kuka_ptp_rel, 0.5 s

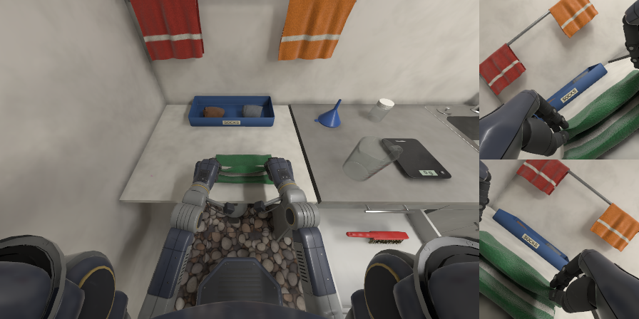R joints 17 -20 -25 122 2 -27 -10, 462 -110 332, 63 11 -77, 76 13 64, 0, tips 16 38 125, 22 55 127, 8 51 127, -12 47 121, -28 49 109. L joints 13 -20 -29 122 -15 -27 5, 457 85 331, 63 -11 -77, -76 13 -64, 1, tips 16 -37 124, 22 -53 127, 4 -53 127, -13 -47 122, -28 -49 109. Torso joints 606. Base. Head 0 52. Camera 106 0 839, 62 0 -79, 0 -100 0

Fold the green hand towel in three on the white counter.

R: PTP_REL {A1 -1.66, A2 -1.05, A3 2.04, A4 -0.67, A5 2.40, A6 2.42, A7 -2.08}
L: PTP_REL {A1 -0.72, A2 -1.05, A3 1.21, A4 -0.57, A5 0.94, A6 2.07, A7 -0.92}
L: GRIP(0.0)
